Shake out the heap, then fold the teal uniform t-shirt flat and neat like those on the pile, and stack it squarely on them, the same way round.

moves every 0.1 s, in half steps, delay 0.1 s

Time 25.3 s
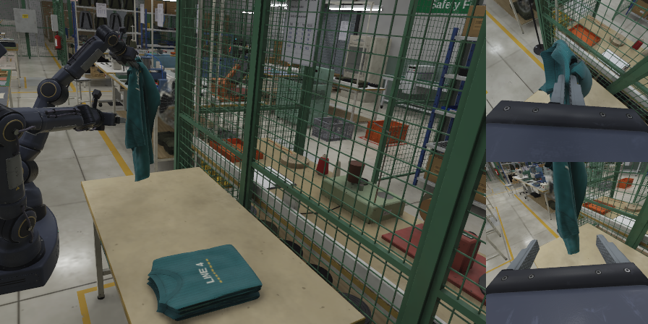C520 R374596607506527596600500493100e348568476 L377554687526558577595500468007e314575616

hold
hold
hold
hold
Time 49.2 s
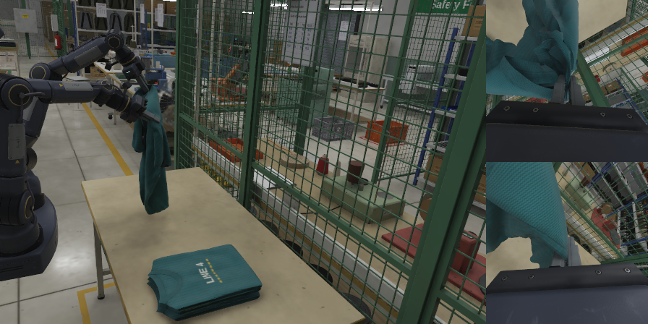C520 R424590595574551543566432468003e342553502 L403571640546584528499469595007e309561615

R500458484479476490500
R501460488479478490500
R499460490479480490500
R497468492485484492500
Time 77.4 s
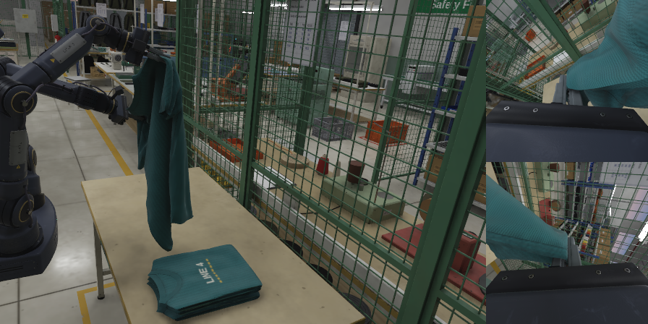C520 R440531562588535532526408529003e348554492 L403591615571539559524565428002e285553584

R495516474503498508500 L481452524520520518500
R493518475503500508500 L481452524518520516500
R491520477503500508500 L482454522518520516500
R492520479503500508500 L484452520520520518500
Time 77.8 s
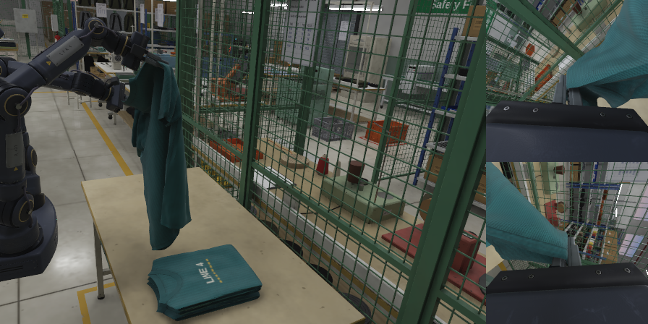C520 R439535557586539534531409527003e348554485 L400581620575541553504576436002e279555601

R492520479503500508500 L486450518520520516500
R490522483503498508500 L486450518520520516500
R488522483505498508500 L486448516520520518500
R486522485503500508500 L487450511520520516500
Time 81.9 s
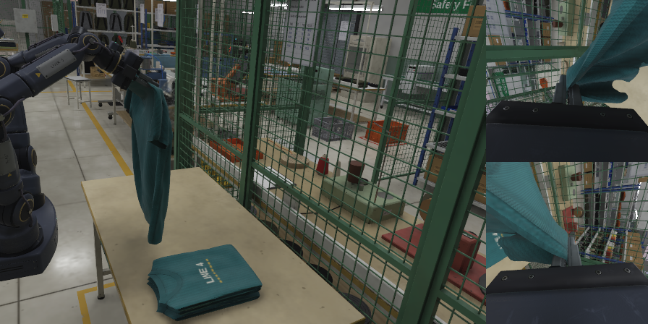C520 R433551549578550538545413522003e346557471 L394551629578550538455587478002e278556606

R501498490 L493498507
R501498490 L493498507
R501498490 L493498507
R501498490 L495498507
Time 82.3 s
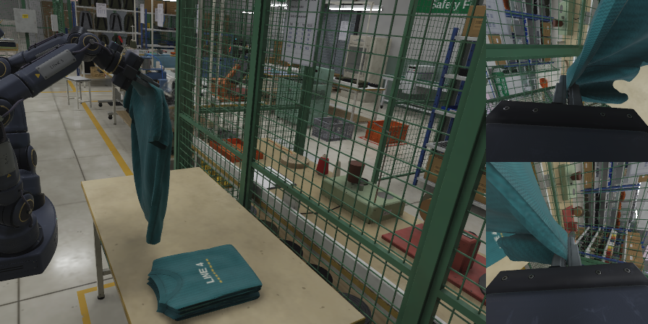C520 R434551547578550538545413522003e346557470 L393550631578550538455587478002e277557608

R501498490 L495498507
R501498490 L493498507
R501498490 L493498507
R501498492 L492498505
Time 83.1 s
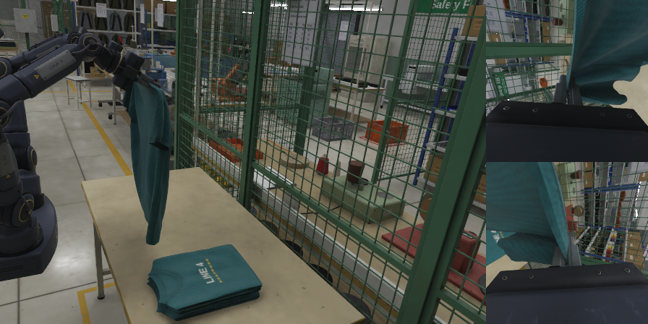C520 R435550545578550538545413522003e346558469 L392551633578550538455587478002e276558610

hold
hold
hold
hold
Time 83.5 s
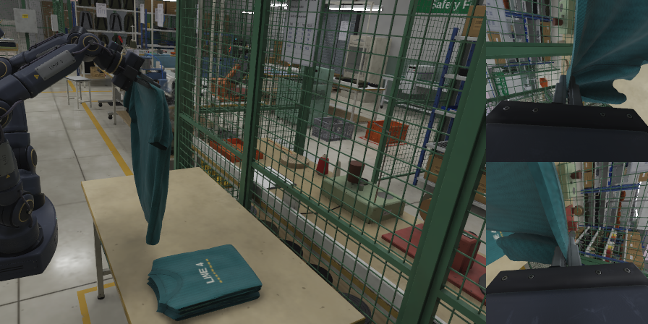C520 R435550545578550538545413522003e346558469 L392551633578550538455587478002e276558610

hold
hold
hold
hold
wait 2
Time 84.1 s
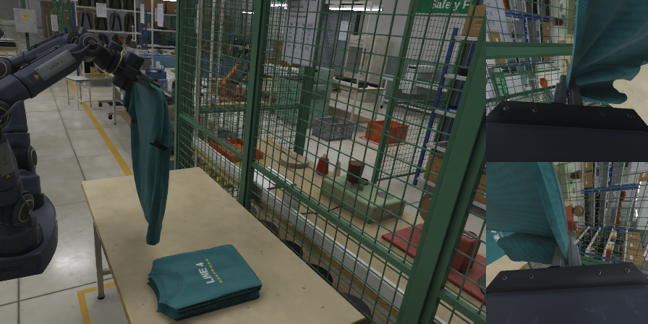C520 R435550545578550538545413522003e346558469 L392551633578550538455587478002e276558610

hold
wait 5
B498507501
B494518503
B489530504
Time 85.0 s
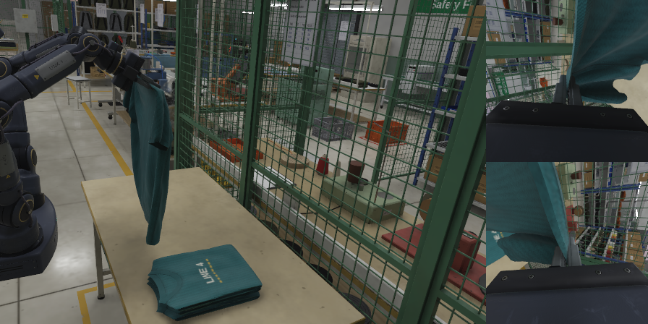C520 R434551547578550538545413522003e343558471 L390550635578550539455587478002e274557612

B486540506
R492498505500500500500 B483549507
B481554508
R502500496 B479559508
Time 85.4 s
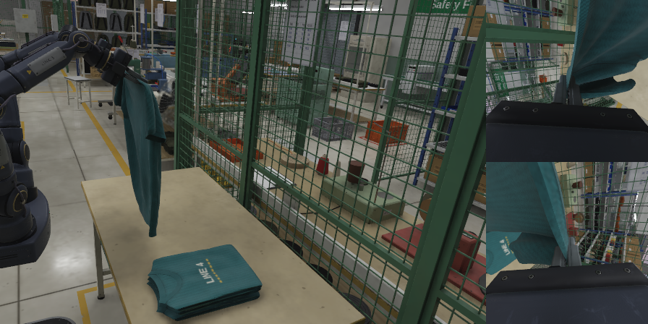C520 R417551566577550540544413523003e329558488 L371550653577550540456587477002e256558628

B480557508
B480556508
B483548507
B485541506
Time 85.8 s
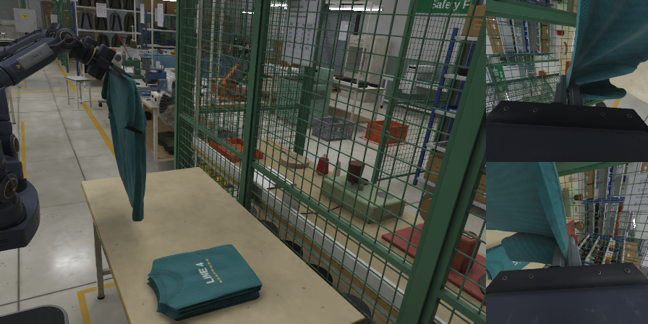C520 R397550588576550541544413524003e312558506 L349551674576550542457587476002e236558644

B489532505
B493520503
hold
hold
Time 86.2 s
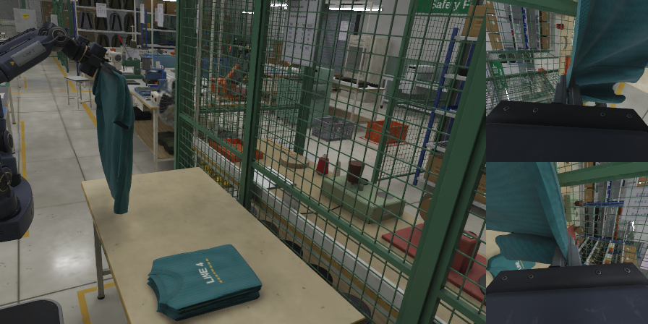C520 R389550595576550542543413524003e305558513 L340551681576550542457587476002e228557650

hold
hold
hold
hold
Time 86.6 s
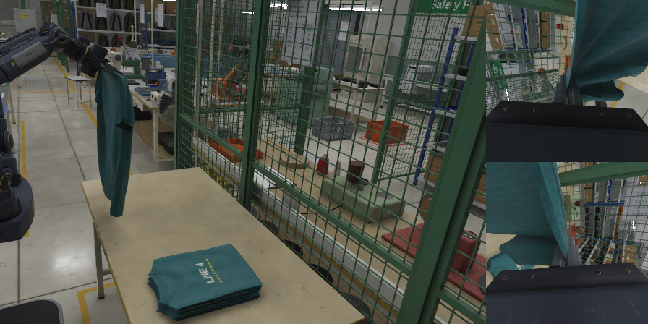C520 R390551595576550542543413524003e305558513 L341551681576550542457587476002e228558650

hold
hold
hold
hold
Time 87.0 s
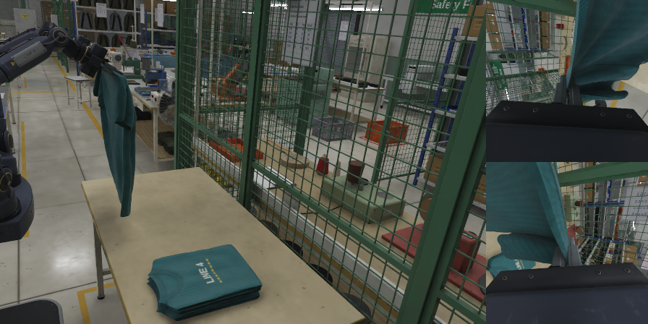C520 R390551595576550542543413524003e305558513 L341551681576550542457587476002e228558650

hold
hold
hold
hold
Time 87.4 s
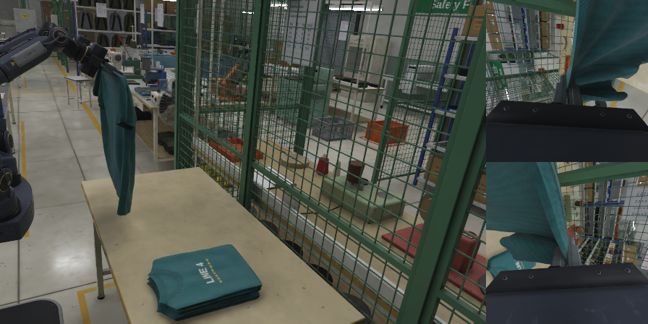C520 R390551595576550542543413524003e305558513 L341551681576550542457587476002e228558650

hold
hold
hold
hold
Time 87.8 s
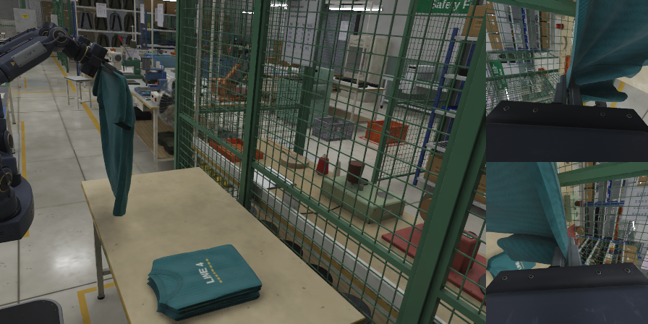C520 R390551595576550542543413524003e305558513 L341551681576550542457587476002e228558650

hold
hold
hold
R478498486500500502500 L478500486500500502500
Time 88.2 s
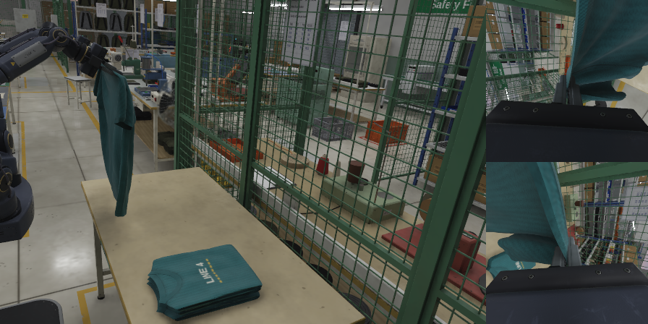C520 R390551595576550542543413524003e305558513 L341551681576550542457587476002e228558650

R457500473498500502500 L457502473498500504500
R435500461496500504500 L436502463496500504500
R424504452497500506500 L421504456497500506500
R426506452497500508500 L423506456497500508500
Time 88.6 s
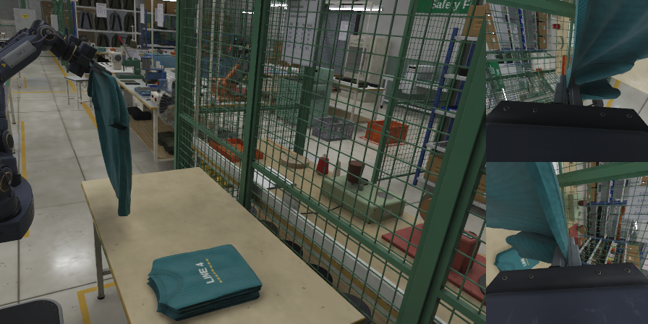C520 R377551587574553542546415526003e305562503 L329551673574553541454585474002e224566668

R435508457495500509500 L431508459497498508500
R446512464495500509500 L442510466495498509500e501518526
R455518471493500511500 L453516473495500511500
R463534478490500517500 L463534476492500517500
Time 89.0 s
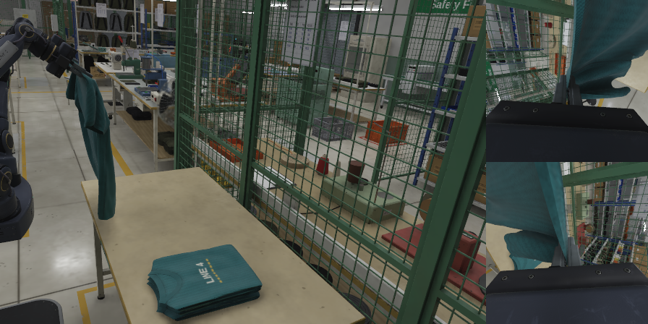C520 R365554579571559540551419529003e305565496 L316554666571558540449581472002e224570674

R466554482486500522500 L466556480487500524500
R472574483487500524500 L470576483485500526500
R476586487487500526500 L476588485485500526500
R481592488487500526500e505508487 L483592488487500524500e492516517
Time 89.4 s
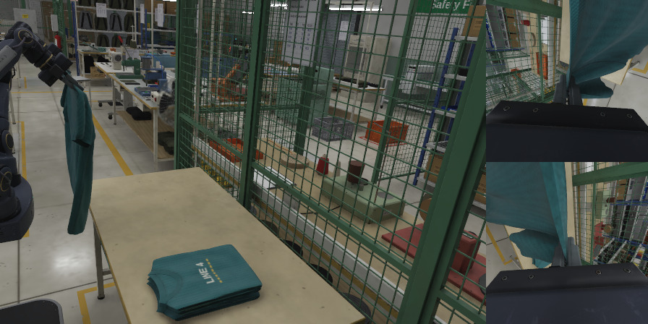C520 R359569576559573533564432536003e304567493 L310570663559574533436568464002e224573678

R489586491488500521500 L487586493488500521500
R494580497490500517500 L492580497490500517500
R496578496492500515500 L496578498491500513500
R496576498493498513500 L496576498491500513500
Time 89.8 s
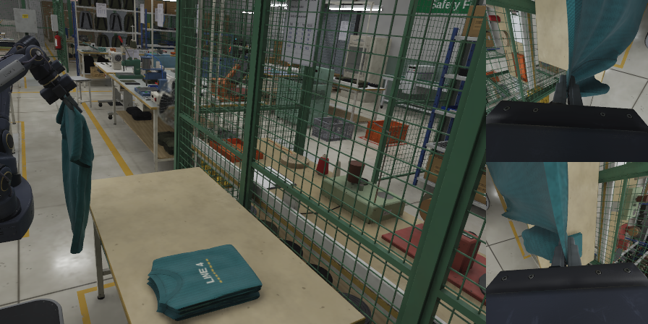C520 R357588575548583527573445541003e304568491 L308588662549583528428556459002e222577682

R496578496493500511500 L496578496493500513500e491516513
R496578496493500511500 L496578496493500511500e491514511
R496578496493500513500 L496578498493500511500
R496578498493500513500 L496576498493500513500
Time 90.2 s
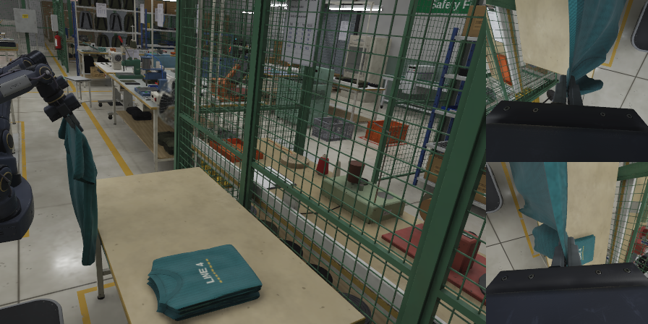C520 R357606575541589523577453543003e304568490 L308606662541588524423547457002e221581685

R496576498493500511500 L496576496491500513500
R496576496493500511500 L496576496491500511500
R496578496493500513500 L496578496493502511500
R496576496493500513500e504488522 L496576498493502511500e500504504
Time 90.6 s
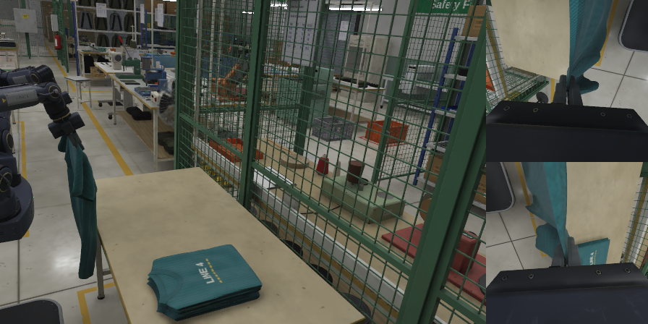C520 R356624575532593518581463545002e303566494 L307624661532593519419537455002e221583688

R498574498493498511500 L496574498493500511500e497490490
R498576498495498511500 L498576498493500511500e503488490
R498570496495500511500 L498570498495500509500
R498544496 L498542498497500506500
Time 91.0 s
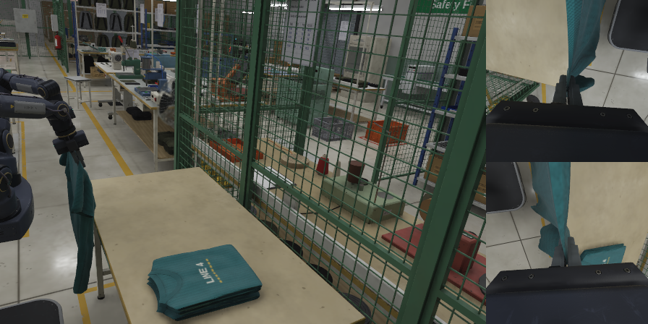C520 R356640574524596514584472547003e304562501 L307640661525596514416528453002e222582686

L498512498
R498498498
L498498498
hold
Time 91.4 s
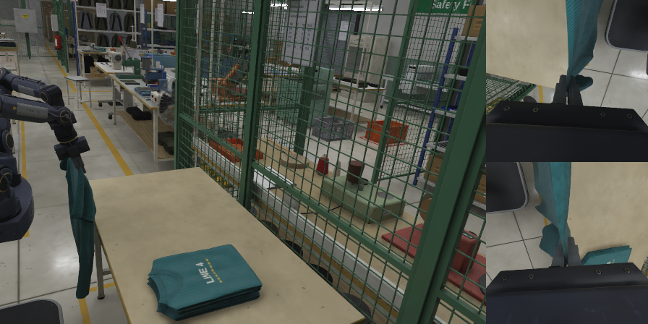C520 R356642574524596514584473547003e304562503 L307642661523596514416527453002e223581686

hold
hold
R500500500
hold
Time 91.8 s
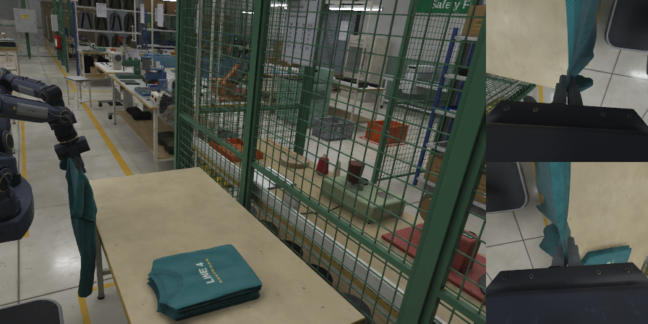C520 R356642575524596514584473547003e304561503 L307642661523596514416527453002e223581686

L498500500
hold
hold
R498498498
hold
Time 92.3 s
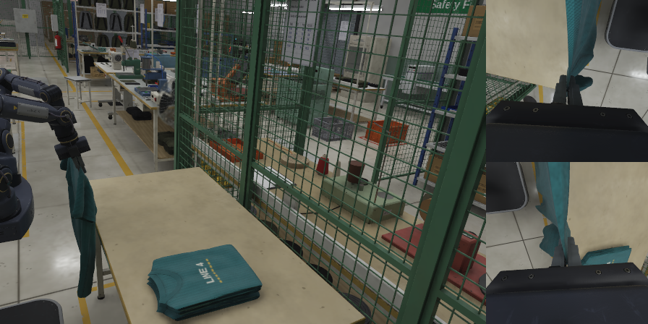C520 R356642575524596514584473547003e304561503 L307642661523596514416527453002e223581686

R500516498498500502500 L500516498498500502500
R502550500497500506500 L502550500496500504500
R504574502495500509500 L504574504495500509500
R506578503495500509500 L506578503493500509500
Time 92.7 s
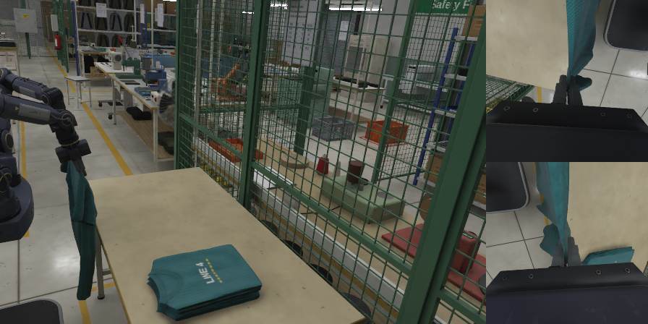C520 R357650575521597512585476548003e305558513 L308650662521597512415524452002e227581687

R506576503495500509500 L508576503495500509500
R509576505495500509500 L509576505495500509500e546534535
R511576505495500511500 L511574507495500509500e547544541
R513572507497500510500 L511572507495500509500e546546537
